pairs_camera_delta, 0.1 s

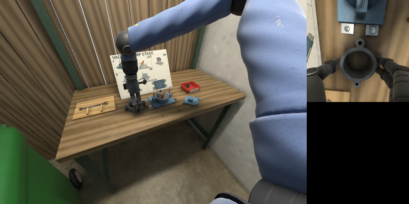R -117 13 684, -1 78 63, 39 58 -72, 98, tips 0 -61 177, 15 59 178, -15 59 178. Base. Head -13 39. Camera 473, 0 -77 -63

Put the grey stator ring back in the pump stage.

position x=+0 y=+0 z=+0 grip=-7 thumb thumb_x=+0 thumb_y=+3 thumb_z=+0 index index_x=+0 index_y=-5 index_z=+0 middle middle_x=+0 middle_y=-5 middle_z=+0 | base forward=+0 left=+0 turn_left=+0.0
